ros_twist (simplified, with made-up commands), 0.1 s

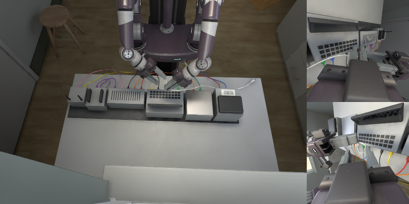R 365 -31 200, 23 71 -66, 23 -70 -67, 46. L 403 9 183, 24 -71 -67, -21 -71 67, 8. Base. Camera 914 -23 1139, -41 -4 -91, -4 100 -2

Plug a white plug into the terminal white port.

right_twist: {linear: {x: 0.004, y: 0.008, z: -0.011}, angular: {x: 0.00, y: 0.00, z: 0.00}}
right_gripper: {position: 0.046}
left_twist: {linear: {x: 0.000, y: 0.000, z: 0.000}, angular: {x: 0.00, y: 0.00, z: 0.00}}
left_gripper: {position: 0.000}
cmd_vel: {linear: {x: 0.000, y: 0.000}, angular: {z: 0.00}}
